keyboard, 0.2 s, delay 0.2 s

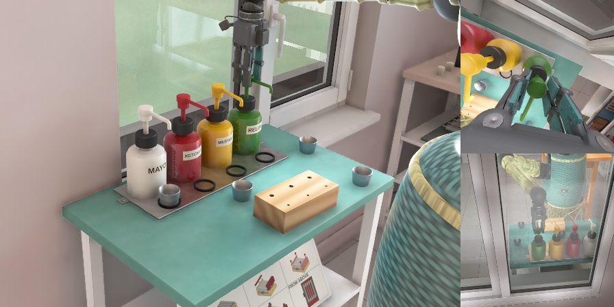R 70 531 1475, 0 100 0, 61 0 79, 33. Camera 751, 2 46 89, 100 -5 0

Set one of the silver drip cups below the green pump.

> r1 z13
